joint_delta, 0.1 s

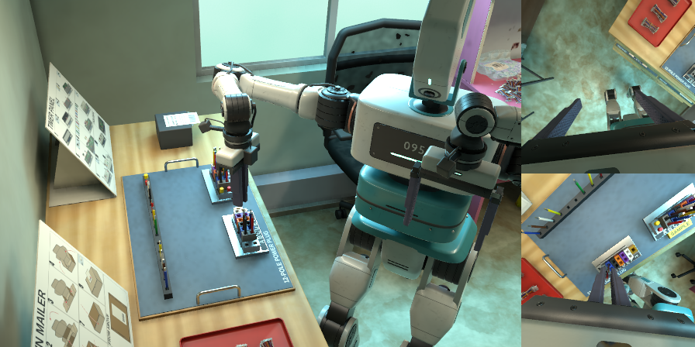R joints 98 89 -80 128 -77 102 -50, 309 -364 159, 1 4 -100, -100 -2 -1, 13. L joints 135 35 -98 106 -50 98 -109, 350 130 314, 0 0 -100, 0 -100 0, 128. Torso joints 312. Base. Camera 1253 233 1035, -71 -40 -58, -51 86 2

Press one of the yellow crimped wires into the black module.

R498507512439492527444504 L500499500500500500500500 B500500500
